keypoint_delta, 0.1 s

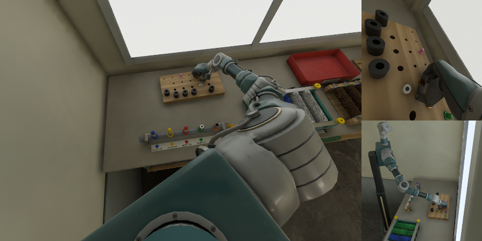R 113 728 607, 0 100 2, -82 -1 58, 7, tips 17 30 107, 18 61 108, 6 44 74, -10 40 66, -22 39 59. Base. Head -34 66. Camera 754, 0 91 40, 100 0 0

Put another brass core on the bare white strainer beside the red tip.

R501497500497501503504501497t500502498i500498498m501500497r500500497l501501498 B500500500
